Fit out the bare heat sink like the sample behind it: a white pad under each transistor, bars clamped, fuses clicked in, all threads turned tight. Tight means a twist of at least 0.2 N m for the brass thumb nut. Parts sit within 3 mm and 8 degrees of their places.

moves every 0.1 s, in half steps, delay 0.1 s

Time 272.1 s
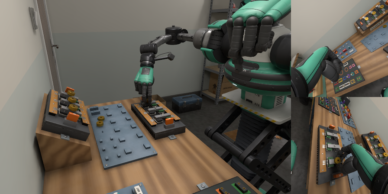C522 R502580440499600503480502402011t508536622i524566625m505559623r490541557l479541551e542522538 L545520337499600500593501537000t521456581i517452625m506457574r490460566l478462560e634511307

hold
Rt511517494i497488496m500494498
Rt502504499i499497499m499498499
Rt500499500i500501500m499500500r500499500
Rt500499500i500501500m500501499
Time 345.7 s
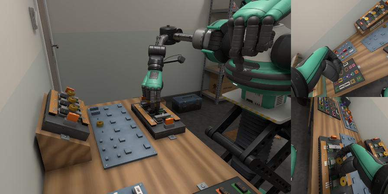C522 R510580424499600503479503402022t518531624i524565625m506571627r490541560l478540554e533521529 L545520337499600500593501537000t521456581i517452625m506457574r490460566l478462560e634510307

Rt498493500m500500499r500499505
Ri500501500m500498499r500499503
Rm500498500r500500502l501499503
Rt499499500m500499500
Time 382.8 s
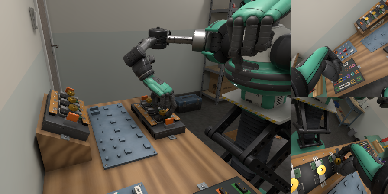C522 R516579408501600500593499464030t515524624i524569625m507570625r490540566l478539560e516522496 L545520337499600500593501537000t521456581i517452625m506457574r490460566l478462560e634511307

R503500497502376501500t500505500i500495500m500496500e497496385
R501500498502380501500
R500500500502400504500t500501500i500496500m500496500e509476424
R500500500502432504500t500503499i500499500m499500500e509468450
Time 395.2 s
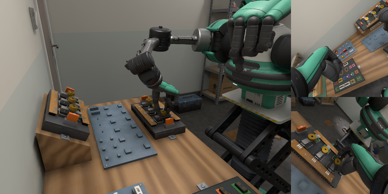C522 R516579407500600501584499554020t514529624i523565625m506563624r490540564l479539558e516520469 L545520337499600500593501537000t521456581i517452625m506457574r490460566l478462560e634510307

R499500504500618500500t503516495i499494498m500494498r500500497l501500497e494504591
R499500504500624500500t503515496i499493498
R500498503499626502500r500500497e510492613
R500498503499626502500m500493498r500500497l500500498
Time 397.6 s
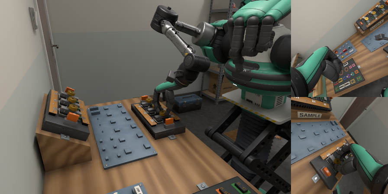C522 R516578408497600502433496574018t515530624i524564625m506562625r490542556l478541551e520501467 L545519337499600500593501537000t521456581i517452625m506457574r490460566l478462560e633511307

R499500502498524499500
hold
hold
R500500500501496498500i499495499r500501499l500501500
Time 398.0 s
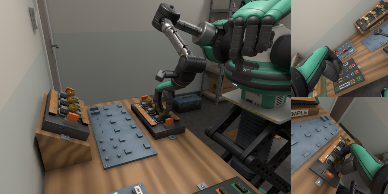C522 R516578408497600502446497584018t515530624i524564625m506562625r490542556l478541551e522499463 L545520337499600500593501537000t521456581i517452625m506457574r490460566l478462560e634511307

R498500499501478498500t501507498i500497499m500497499r500501500
R497500500500454500500t500499500i500499500m500500501r500499500l500499500
R499500502498426499500i500501500m500501500r500499500l500499500e501476540
R499500502500402497500t500499500i500502500m500502500
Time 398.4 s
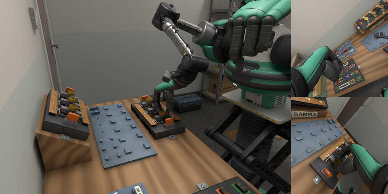C522 R516578407497600502429497570020t515528624i524564625m506563625r490542556l478541551e522498464 L545520337499600500593501537000t521456581i517452625m506457574r490460566l478462560e634511307

R499500502501390498500t499498500i500503500m500502499e502474572
R500500503500390500500t499497500i500504500m500503500
R502500501498390499500i500502500m500503500e504488603
R502500501498390499500i499500500
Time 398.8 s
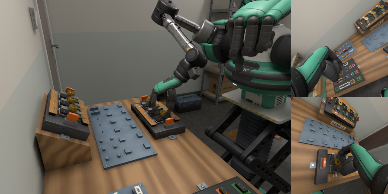C522 R515579408497600502400497501027t515525624i524568625m506566625r490541556l478541551e522493479 L545520337499600500593501537000t521456581i517452625m506457574r490460566l478462560e634511307

R502500501500390500500t500499500i500500501m500503500r500499502l500500502e512510612
R502498501498394499500i500501500r500499506l501499503e512534610
R500498500498402499500r500499505l501498506
R497500500498412499500i500501500l501499505
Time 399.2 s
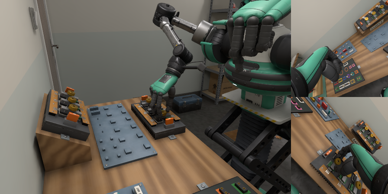C522 R515579408497600501428499430029t515524624i523568625m506569625r490540560l478540553e524496501 L545520337499600500593501537000t521456581i517452625m506457574r490460566l478462560e634511307

R499502502498418499500m500501500r500500502l500500503
R497498500498426499500r500500502l500500502
R496496499498432499500r500500502e497530519
R497498497498434499500r500500502l501500502e486566517
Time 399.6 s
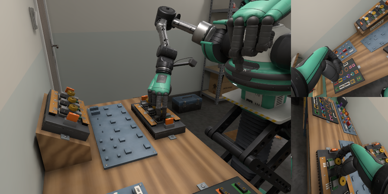C522 R515579408497600501477501403030t515524624i524569625m506570625r490540563l478539558e526499510 L545520337499600500593501537000t521456581i517452625m506457574r490460566l478462560e634511307

R499500502498428499500r500500502e481588513 Le500500500
R499500502500420500500r500500502e478590495
R500500500500412500500
R501500498500402500500r500500501
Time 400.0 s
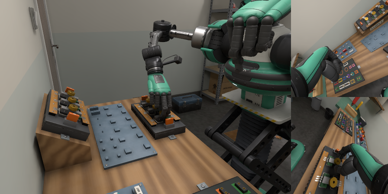C522 R515579408499600501531501405031t515524624i524569625m506570625r490540565l479539559e523514512 L545520338499600500593501537000t521456581i517452625m506457574r490460566l478462560e634511307

R500500497498392499500t500504500i500496500m500497500e471526426
R500500497498388499500t500505500i500495500m500496500
R501500498500394500500i500495500m500496500e478510405
R501498498500416500500t500503500i500497500m500496500
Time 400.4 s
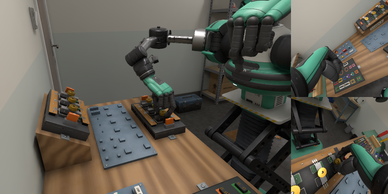C522 R516579408500600500588500453024t515528624i524566625m506567625r490540566l479539559e517522498 L545520337499600500593501537000t521456581i517452625m506457574r490460566l478462560e634511307

R500498500502448501500t500503499m500499500
R500500500502496501500t501510497i499496498m500497498r500500498l500500498
R499500502502540501500t501513496i499494498m500497498r500500497e504492535
R500500503502578501500t501510497i499495498m500498499l501500497
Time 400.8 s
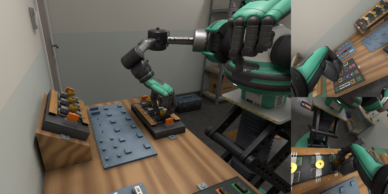C522 R516579408501600500597500474020t515530624i524564625m506564624r490540565l479539559e515523488 L545520337499600500593501537000t521456581i517452625m506457574r490460566l478462560e634511307

R500500503502600501500t501510498i499494499m500497500r500500497
R502498501499608502500t502511497i499493498m500496499r500500497l501501498e528480591
R502498501499606502500t502512497i499492498m500495498l500500498
R500500500499598502500t502513496m500495498r500500497l500500498e528464560
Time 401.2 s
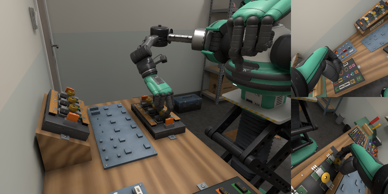C522 R515579408499600501557501418019t514531624i524564625m506564624r490540561l479540556e519520504 L545519338499600500593501537000t521456581i517452625m506457574r490460566l478462560e634511307

R500500500499590502500t503514496i499491498m500494498l500500498e523458541
R500498500497584500500r500501497l500501498
R500500500498578499500l500501498
R502500501500576500500l500501498e503488503
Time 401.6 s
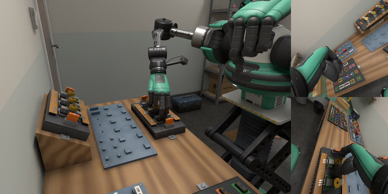C522 R515579408498600500497500400018t515530624i524563625m506563624r490540558l479540553e524512514 L545520337499600500593501537000t521456581i517452625m506457574r490460566l478462560e633511307

R500500500502580501500
R500500500500586500500i498492497r500501499l500501499
R498498499499592502500
R498500499500600503500
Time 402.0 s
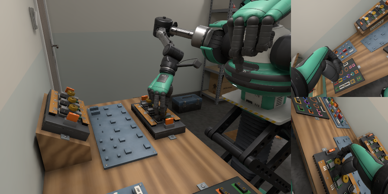C522 R515579408497600500435499424018t515531624i524564625m506563624r490541557l478542551e522510510 L545520337499600500593501537000t521456581i517452625m506457574r490460566l478462560e633511307

R498500499502606501500r499501499e470486402
R498500499500610500500
R498498499500602500500e481492395
R498498499502582501500
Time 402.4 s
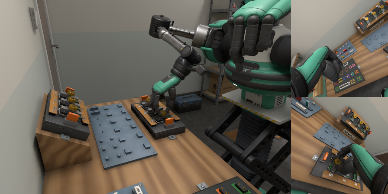C522 R516579408497600500402497480018t513530624i524563625m507564624r490542556l478542551e518509496 L545520337499600500593501537000t521456581i517452625m506457574r490460566l478462560e634511307

R499498502502556501500t506515496r500501500
R499500502502530501500
Rt509516496m499495498
hold
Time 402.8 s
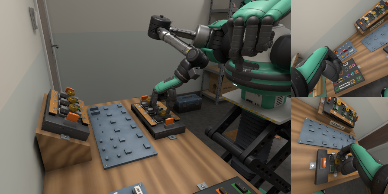C522 R516578408496600501401496513017t511530624i524563625m506562624r490543556l478542551e517509483 L545520338499600500593501537000t521456581i517452625m506457574r490460566l478462560e634511307

R498500499501500498500t510516495
hold
Rt511515495
Rt507509498i499496499m500498499
Rt501502500i500499500m500499500
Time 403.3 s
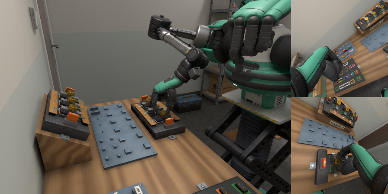C522 R516578408496600501401496513017t511530624i524563625m506562624r490543556l478542551e517509483 L545520338499600500593501537000t521456581i517452625m506457574r490460566l478462560e634511307

Rt499499500i500501500m500501500
Rt500499500i500502500m500502500
Rt501499500i500503500m500503500
Rt501498500i500503500m500503500
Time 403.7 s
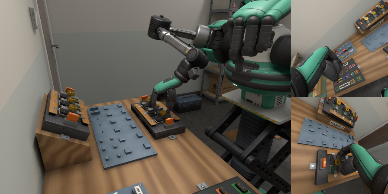C522 R516578408497600501401496514021t509528624i524564625m506564624r490543556l478542551e517509483 L545520337499600500593501537000t521456581i517452625m506457574r490460566l478462560e634511307

Rt503495500i500504500m500505501r500499502l500499502
Rt505494500i500504500m500505501r500497504l501498503
Rt504497500r500498506l501498506
Ri500502500r500499503
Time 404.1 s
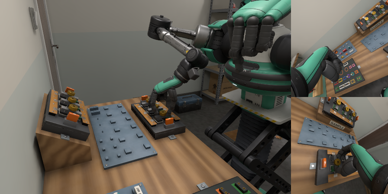C522 R516579407497600501401497514032t514522624i524569625m506569625r490540560l479540555e517509483 L545520337499600500593501537000t521456581i517452625m506457574r490460566l478462560e634511307

R502498501500492500500m501501500r500500502l500500503
R502500501498468499500r500500502l500500502
R499500502500440497500l500500502e507492563
R499500502500408497500r500500502
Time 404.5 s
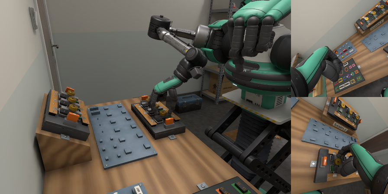C522 R516579407497600501400497498033t514523624i524570625m507570625r490540563l478539558e517509485 L545520337499600500593501537000t521456581i517452625m506457574r490460566l478462560e634511307

R500500503498388499500r500500502e525502613
R500500503498382499500r500500502
R500498500497386500500e530502588
R500498500497402500500
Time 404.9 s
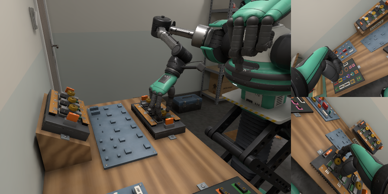C522 R515579408498600502430500429033t514523624i524570625m507570625r490540565l478539559e521509506 L545520338499600500593501537000t521456581i517452625m506457574r490460566l478462560e634511307

R500496500498416499500
R497498500498422499500
R496498499497424500500
R496498499497424500500e491542498
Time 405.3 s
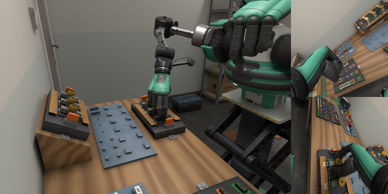C522 R515579408498600501484501401033t514523624i524570625m507570625r490540566l478540559e524510514 L545520337499600500593501537000t521456581i517452625m506457574r490460566l478462560e634511307

R498498499498422499500e485564490
R500500500501410498500e478578471
R500500500500396500500
R499504502500402500500
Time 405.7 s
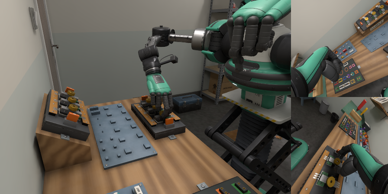C522 R515579408499600501544501410033t514523624i524570625m507570625r490540566l478540559e521521511 L545520338499600500593501537000t521456581i517452625m506457574r490460566l478462560e634511307

R497504500502420501500
R499504502503450503500t501506500i500495500m500494500
Rt501511500i500490500m500489500
R500500503t500511500i500489500m500489500
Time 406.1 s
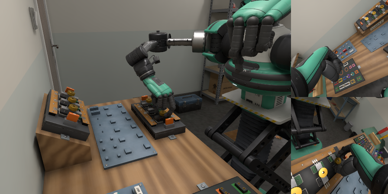C522 R515580408499600501581502441027t515525624i524568625m507568625r490540566l478540559e517527500 L545520337499600500593501537000t521456581i517452625m506457574r490460566l478462560e634511307

Rt500502500i499501500m499500500
R497502503502500501500t501507497i498497498m499496497r500500499l501500499
Rt502520492i498491496m499491494r500500497l501500498
Rt503528488i498484495m499485493l501500497
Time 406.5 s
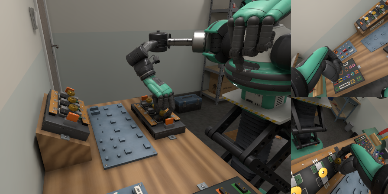C522 R515580408498600502581502442019t515531623i524566625m506565625r490540565l479540559e517527499 L545520337499600500593501537000t521456581i517452625m506457574r490460566l478462560e634511307

Rt503526489i498485495r500500497
R500498503499524502500i497483495m500484494r500500497l500500498
R500498503499554502500t502524490i497484495m501485494l500500498e514486546
R500498503500574500500t503526489i497483495m500484494r500500497l500500498
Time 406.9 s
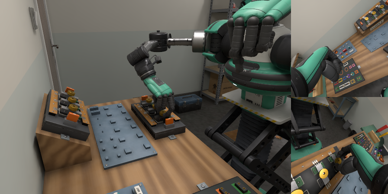C522 R515580408498600502574503433017t514533623i524564625m506565625r490540561l479540556e517527501 L545520337499600500593501537000t521456581i517452625m506457574r490460566l478462560e634511307

R500500503502580501500t505527489i498484495m499483493l501501498
R499500502502582501500t508527489i498485495r500501497l501501498
R499500502499582502500l500501498e521474544
R497500503499582502500
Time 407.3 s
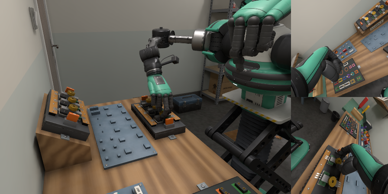C522 R516580409499600504527504404016t510533623i525562625m506565625r490541558l479541553e521523511 L545520337499600500593501537000t521456581i517452625m506457574r490460566l478462560e634511307

R500498503499582502500t512527489r500501498l500501498
R499498502499560502500
R497498500499528502500
Rt515526489m500482492r499502499
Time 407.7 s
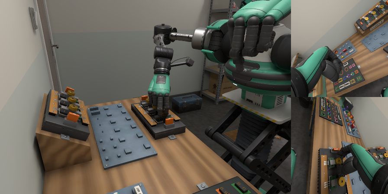C522 R516580409499600502481502402015t508534622i526562625m505565625r490542556l479542551e524519516 L545520337499600500593501537000t521456581i517452625m506457574r490460566l478462560e634511307

Ri495486494
Rt515524490i496487495m500484493
Rt506511497i498493498m500493498r500499500
Rt498500500i501498500m500502501
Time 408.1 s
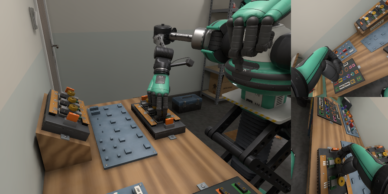C522 R515580409498600502480502402015t510534623i525564625m506563625r490543556l478542551e524519516 L545520337499600500593501537000t521456581i517452625m506457574r490460566l478462560e634511307

Rt498499500i501499500m500503501
Rt499499500i500500499m500503500
Rt500498499i500501499m500503499
Rt500496499i500503499m499504499
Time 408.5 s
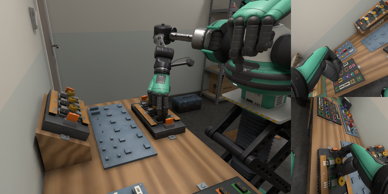C522 R515580409498600503479502402019t508532623i527566625m506567626r490542556l478542551e524519516 L545520337499600500593501537000t521456581i517452625m506457574r490460566l478462560e634511307

Rt503491501i499507500m500507500r500499502l500498504
Rt505491502i498507501m500504501r500499506l500499503
Rt506494502i498504501m501501500r500499505l501498506
Rt504497501i498500500l500499503
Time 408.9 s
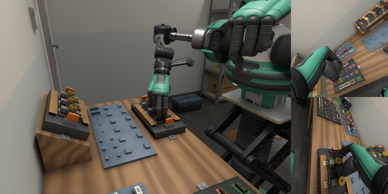C522 R515580409498600503479502402034t511523624i525573625m506573626r490541560l478540554e524519516 L545520337499600500593501537000t521456581i517452625m506457574r490460566l478462560e634511307

Ri499499500r500500505
Rl500500502
Rt501500500r500500504
hold
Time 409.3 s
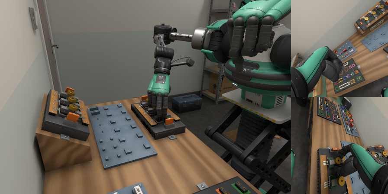C522 R515580409498600503479502402035t514522624i524572625m506572625r490540565l478539557e524519516 L545520337499600500593501537000t521456581i517452625m506457574r490460566l478462560e634511307

Rt501501500i500499500m500499500l501500502
R501500498498486499500t501504500i500498500m500498500
R500500497496464499500t500501500i500499500m500499500
R498500496496442499500
R497500497497426500500
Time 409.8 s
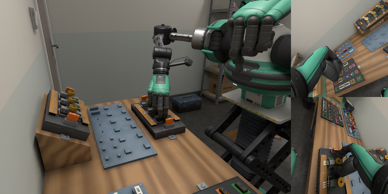C522 R516580408499600501491501400032t515524624i524571625m506570625r490540566l479539559e524520516 L545520337499600500593501537000t521456581i517452625m506457574r490460566l478462560e634511307

R498500499500414500500e482534466
R500500500500404500500
R500500500500404500500
R499498502502420501500
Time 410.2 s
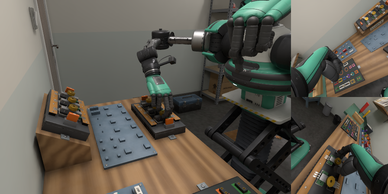C522 R516580408499600501549501413033t515523624i524571625m506570625r490540566l479539560e520526509 L545520337499600500593501537000t521456581i517452625m506457574r490460566l478462560e634511307

R497500503503442503500t500503500i500496500m500496500
R499500502502470501500t500509500i500490500m500491500
Rt500511500i500487500m500488500e498492490
R499500502502500501500t500510500i500497500m500499500
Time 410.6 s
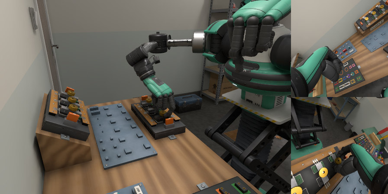C522 R515580408499600501581502442026t515526624i524567626m506567625r490540566l479539560e517528499 L545520337499600500593501537000t521456581i517452625m506457574r490460566l478462560e634511307

Rt501503498i499498498m500498498r500500499
R497502503t502515494i498491496m500492495r500500497l500500498
Rt503525489i497484494m499485493
Rt503527488i497483494m499484493r500500497l501500497
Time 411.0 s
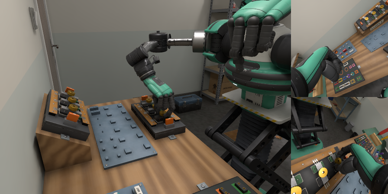C522 R515580408498600502581502442018t515532623i524565625m506565625r490540564l479539558e517527499 L545520337499600500593501537000t521456581i517452625m506457574r490460566l478462560e634511307

R500498503500510500500t503528488i497481494m499483493r500500497
R500498503500540500500r500500497l501501498
R500500503500566503500r500500497l500500498
R500500503500578503500r500500497l500500498
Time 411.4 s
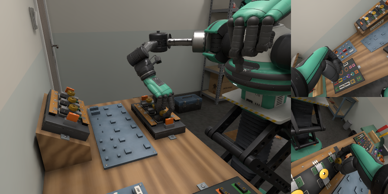C522 R516580408499600502574502433016t514533623i525563625m505564625r490540562l479540556e518527502 L545520337499600500593501537000t521456581i517452625m506457574r490460566l478462560e634511307

R500500503499582502500e522480555
R499500502500582500500t509528488i496485494r500501497l500501498
R499500502500582500500t512528488m500482492l500501498
R499498502499582502500t515527489l500501498
